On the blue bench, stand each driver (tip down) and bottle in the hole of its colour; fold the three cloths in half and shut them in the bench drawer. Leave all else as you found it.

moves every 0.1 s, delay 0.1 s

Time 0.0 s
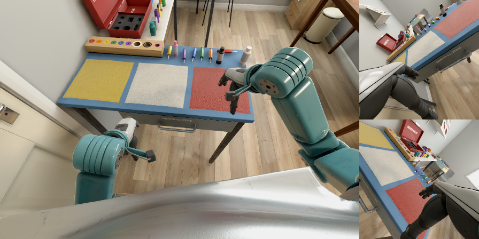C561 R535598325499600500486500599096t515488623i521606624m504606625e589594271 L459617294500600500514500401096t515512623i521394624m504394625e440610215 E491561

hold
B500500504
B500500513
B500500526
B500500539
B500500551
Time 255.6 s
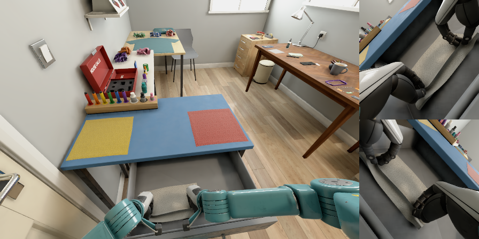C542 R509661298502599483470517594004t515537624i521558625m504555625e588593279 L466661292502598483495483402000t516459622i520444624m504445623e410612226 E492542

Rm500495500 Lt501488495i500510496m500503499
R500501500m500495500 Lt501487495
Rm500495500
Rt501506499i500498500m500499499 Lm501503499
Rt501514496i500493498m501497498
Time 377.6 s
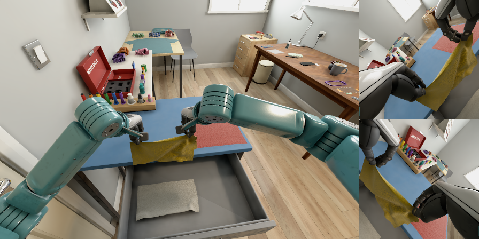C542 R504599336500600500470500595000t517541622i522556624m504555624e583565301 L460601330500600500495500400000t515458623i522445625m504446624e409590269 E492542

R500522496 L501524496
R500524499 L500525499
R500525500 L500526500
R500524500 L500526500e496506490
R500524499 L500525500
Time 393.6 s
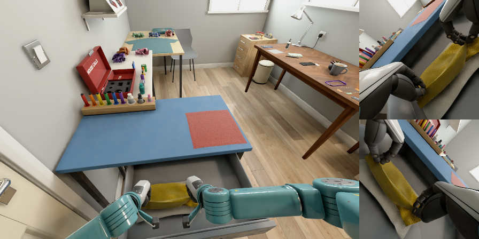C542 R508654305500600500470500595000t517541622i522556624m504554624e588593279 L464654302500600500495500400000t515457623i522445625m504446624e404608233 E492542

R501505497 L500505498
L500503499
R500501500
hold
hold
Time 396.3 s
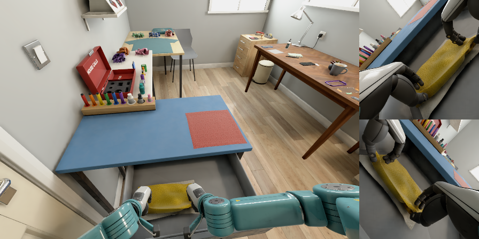C542 R509658300500600500470500595022t515529624i521565625m504565625e589595276 L464658298500600500495500400022t515472624i521434625m504435625e404609230 E492542

R500500499 L500499499
R500499499 L500498499t500499500i500501500
R500496498 L500496499
R500493498 L500494498
R500490498 L500490498
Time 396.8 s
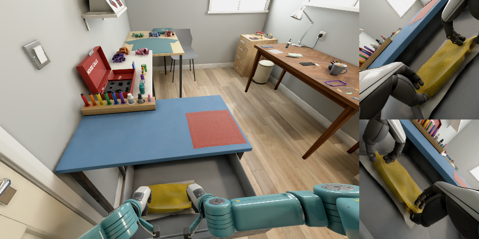C542 R509657300500600500470500595022t515529624i521566626m504566625e589595276 L464657298500600500495500400022t515472625i521435625m504434625e404609230 E492542

R501488499 L500488498
R500486500 L500486500
R500484501 L500484501
R499483503 L500483503e498498509
R499484505 L500484505
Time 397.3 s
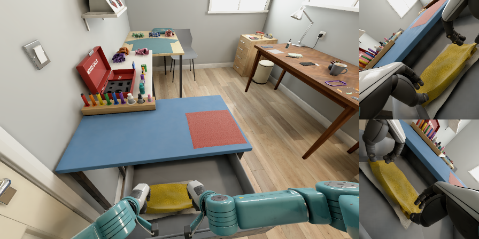C542 R509648300500600500470500595022t515529624i521566626m504566625e590593278 L464648298500600500495500400022t515472625i521435625m504434625e403608232 E492542

R499488505 L500488505
R500494502 L501493502
R500498500 L500498500
hold
hold
R500506499e500499500 L500506500
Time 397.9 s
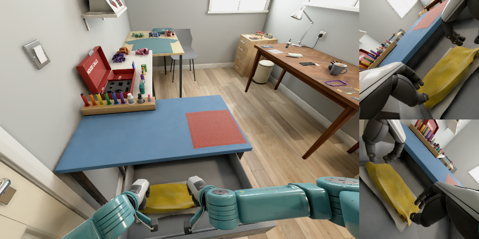C542 R509645301500600500470500595022t515529624i521566626m504566625e590592279 L464645299500600500495500400022t515472625i521435625m504434625e403608234 E492542

R500512498e500501499 L500512500
R500515498 L500515499
R500515498 L500515499
R500513498 L500513499
R501512499 L500512500
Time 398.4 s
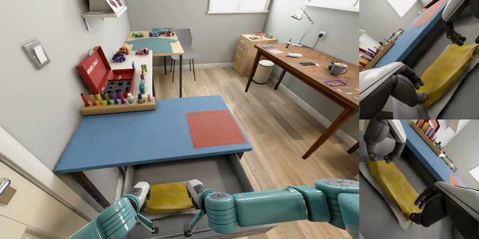C542 R509651300500600500470500595022t515529624i521566626m504566625e590593278 L464651299500600500495500400022t515472625i521435625m504434625e403608232 E492542

R501510500 L500511500
R500509500 L500510500
R500509499 L500510499
R500508499 L500509499
R500505500 L500506500
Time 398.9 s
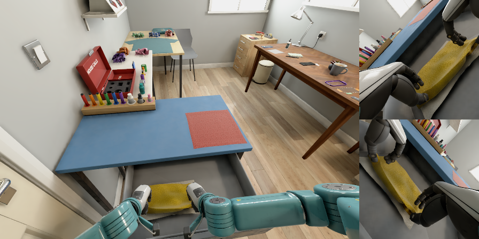C542 R509656300500600500470500595022t515529624i521566626m504566625e589595276 L464656298500600500495500400022t515472625i521435625m504434625e404609230 E492542

hold
R500500500 L500500500
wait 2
Rt500501500i500498499 Lt500498499
Rt500505499i500496499m500499500 Lt500494499i500502500m500502500
Rt500502500i500497500m500498500 Lt500498500i500501500
Rt500502500i500499500m500499500 Lt500498500i500501500m500501500
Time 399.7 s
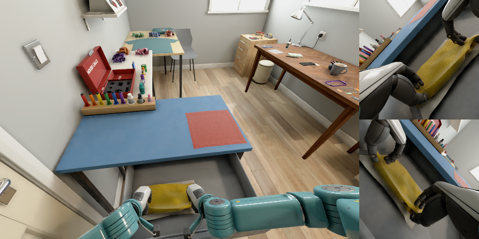C542 R509657300500600500470500595020t515530624i521564625m504565625e589595276 L464658298500600500495500400019t515469624i521435625m504435625e404609230 E492542

Rt501507498i500496499m500497499 Lt500493498i500505499m500503499
Rt500499500i500499500m500499500 Lt500499500i501500500m500501500
Rt500503499i500497499m500498499 Lt500496499i500502499m500502499
Rt499499502i500500501m500497501 Lt500504501i500499500m500500501
Rt500503500i500498500m500499500 Lt500497499i499503500m500501500
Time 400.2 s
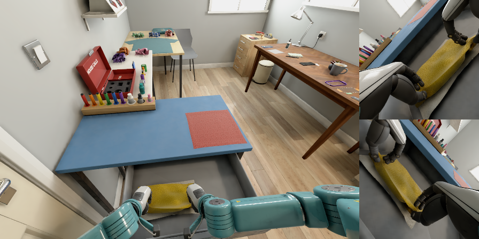C542 R509657300500600500470500595012t515534623i521560625m504562625e589595276 L464658298500600500495500400012t515465623i521439624m504438625e404609230 E492542

Rt501510497i500493498m500497499 Lt501490497i500507499m500503499
Rt500501500i500499500m500499500 Lt500501501i500499501m500502500
Rt499496501i500502501 Lt500503501i500498500
Rt499498502i500500502m500497501 Lt500499500i500501500m500502500
Ri500497501m500496501 Lt500499501i500503500m500504500
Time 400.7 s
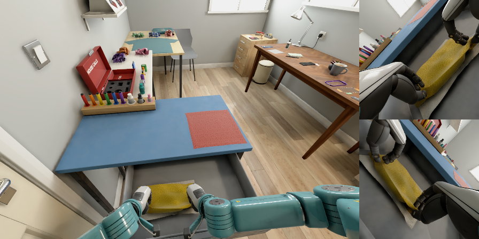C542 R509657300500600500470500595009t515536624i521559625m504560625e589595276 L464658298500600500495500400009t515464624i521440625m504440625e404609230 E492542

Rt500504500i500495500m500495500 Li500502501m500504500
Rt500504500i500493500m500495500 Lt499499501i500502501m500504500
Rt500504500i500494499m500494499 Lt500497500i500504500m500505500
Rt500504500i500493498m500495500 Lt500496500i500505500
Rt500505500i500493498m500494500 Lt500496500i500505500m500505500
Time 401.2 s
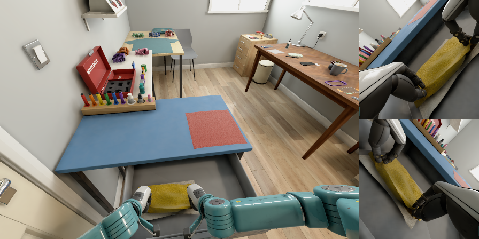C542 R509657300500600500470500595000t515538625i521552626m504553625e589595276 L464658298500600500495500400000t515461624i521445625m504446625e404609230 E492542

Rt500502499i500498499m500494500 Lt500495500i500505500m500505500
Rt501512496i499493497m501497498 Lt500493500i500507499m500505500
Rt502520493i498488495m501496496 Lt500495498i500506498m500501499
Rt503527490i498485493m501494496 Lt501487495i499510496m501505497
Lt502478492i498513495m501508496
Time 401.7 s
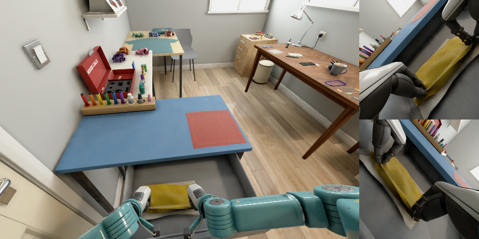C542 R509657300500600500470500595000t514537625i521548625m504549625e589595276 L464658298500600500495500400000t515461626i521451625m504449626e404609230 E492542

Rm500494497 Lt502476491i499511495m501509496
hold
hold
Li495507497
hold
Li495509496
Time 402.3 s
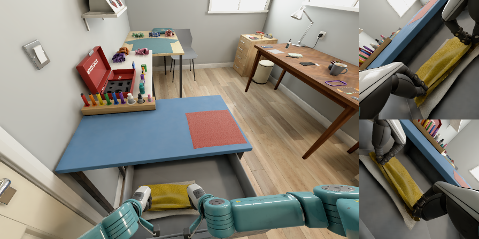C542 R509657300500600500470500595000t514539625i520550625m503549625e589595276 L464658298500600500495500400000t515458625i525454624m505449626e404609230 E492542

hold
Lt503478491i497512495
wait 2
R500498499 L500499499
R501496499499500500500 L500497498
R501493498498500500500 L500494497
R501492498498500500500 L500492497
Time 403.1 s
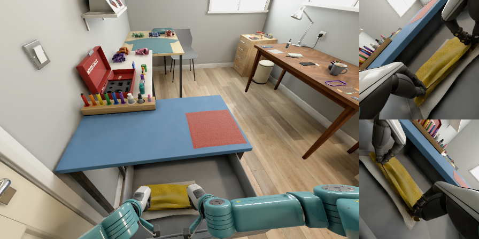C542 R509657299500600499470501595000t514539625i520550625m503549625e589595276 L464657298500600500495500400000t514458625i521453625m505449626e404609230 E492542

R500492498498500500500 L500493496
R500492497497500499500 L500494496
R501495497497500499500 L500496495
R501499496496500500500e500496504 L501498495
R501502496496500500500 L501501494
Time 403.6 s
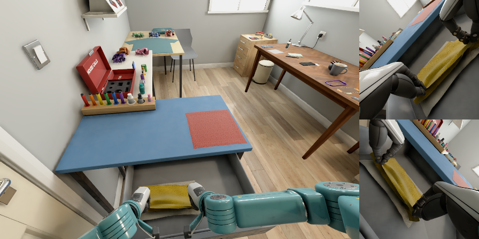C542 R509653298501600495470505595000t514539625i520550625m503549625e590594277 L465654296500600500495500400000t514458625i521453625m505449626e403609229 E492542

R500504497496500499500 L501503494
R500505497497500499500 L500504495
R500506498498500500500 L500505497
R501507498498500500500 L500506498
R501506499498500500500 L501505498e499499501
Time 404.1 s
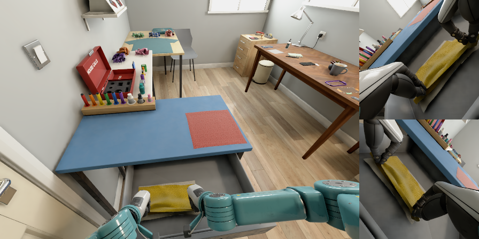C542 R509655296501599489470511595000t514539625i520550626m503549625e589593278 L465655293500600500495500400000t514458625i521453625m505449626e403609227 E492542

R500505500498500500500 L501504498
R500504500 L500503499
hold
hold
hold
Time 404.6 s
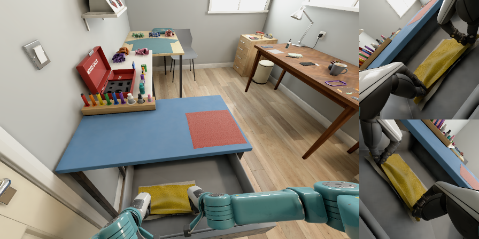C542 R509657296501599486470513595000t514539625i520550626m503549625e589594277 L465657293500600500495500400000t514458625i521453625m505449626e403609227 E492542

R500500501 L499500501
R500500502502500500500
R499500503504500500500 L500501502
R499501503504500500500 L500501502
R499501504504500501500
R499501505505500501500 L500500502
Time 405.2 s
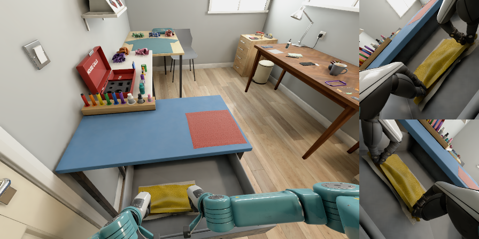C542 R509657297501600491470509595000t514539625i520550625m503549625e589594277 L465658293500600500495500400000t514458625i521453625m505449626e403609227 E492542

R499500505505500501500 L500500502
R498500504505500500500 L500500502
R499500503504500500500
R499501503 L500500501
R500501502501500501500
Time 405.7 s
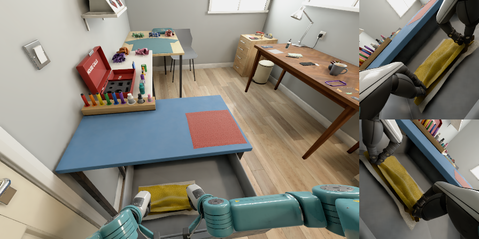C542 R509658300500600499470501595000t514539625i520550625m503549625e588595276 L465658294500600500495500400000t514458625i521453625m505449626e403609228 E492542

hold
hold
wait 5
R500498501 L500498501
R500496501 L499496502
R500493502 L499493503
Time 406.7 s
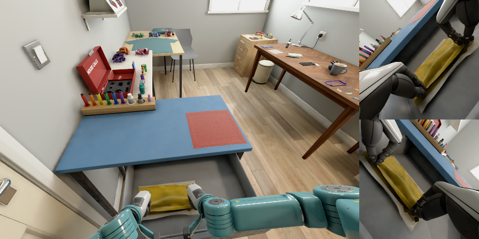C542 R508658300499600500470500595000t514539625i520550625m503549625e589595276 L465658294500600500495500400000t514458625i521453625m505449626e403609228 E492542

R500491503 L499492503
R500490503 L499491504
R500491503 L499490504
R500491503 L499490504
R500491503e500495506 L499491504
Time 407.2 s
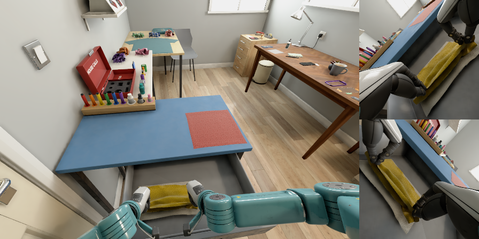C542 R508653301499600500470500595000t514539625i520550625m503549625e589594277 L464653296500600500495500400000t514458625i521453625m505449626e403609230 E492542

R500492503 L499493504
R500495502 L499495503
R500497500 L500497501
R500499500
hold
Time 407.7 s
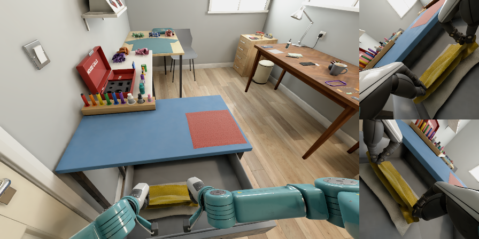C542 R508650302499600500470500595000t514539625i520550625m503549625e589592279 L464650298500600500495500400000t514458625i521453625m505449626e403608231 E492542

hold
hold
R500497502 L499497503
R499494505 L499494505
R499490509 L499490508
R499488510 L499489510
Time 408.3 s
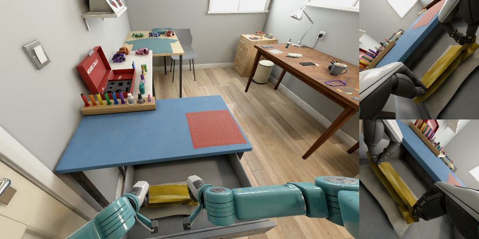C542 R508648304499600500470500595000t514539625i520550625m503549625e589592279 L464648299500600500495500400000t514458625i521453625m505449626e403608232 E492542

R499487511 L498487512
R499487511 L498487512
R498487512 L498487511
R498487511 L498487512
R498487512 L498487512
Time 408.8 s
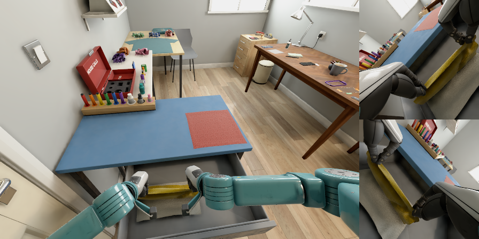C542 R507641310499600500470500595000t514539625i520550625m503549625e589589283 L463641305500600500495500400000t514458625i521453625m505449626e403607237 E492542

R499487512 L498487512
R499487512 L499487511
R499487512e498491509 L498487511e500495514
R498488512 L498488512
R498488513 L498488512
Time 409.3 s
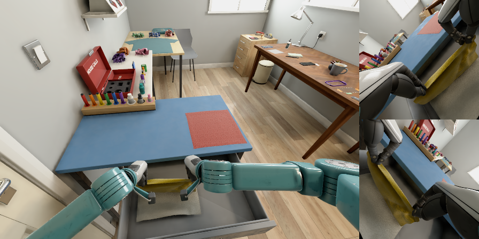C542 R506634317499600500470500595000t514539625i520550625m503549625e588584287 L462634312500600500495500400000t514458625i521453625m505449626e404605245 E492542

R499488513 L498487511
R499487512 L499487511
R499487512 L499487511
R499487512 L498487511
R498486511 L498486510
